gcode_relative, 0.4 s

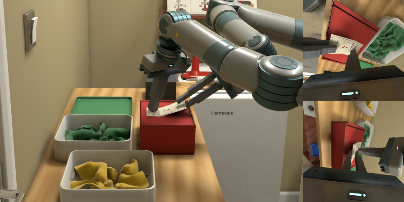R 632 -143 113, 80 -11 -59, 58 -8 81, 14. L 715 -160 101, 16 -30 -94, 89 46 0, 0. Base. Camera 936 1189 544, -15 -94 -30, -99 15 1

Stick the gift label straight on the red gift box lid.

T1 G91 G1 X-28.7 Y-12.9 Z21.8 A0.0 B0.0 C0.0 S14.0
T2 G91 G1 X0.0 Y0.0 Z0.0 A0.0 B0.0 C0.0 S0.1
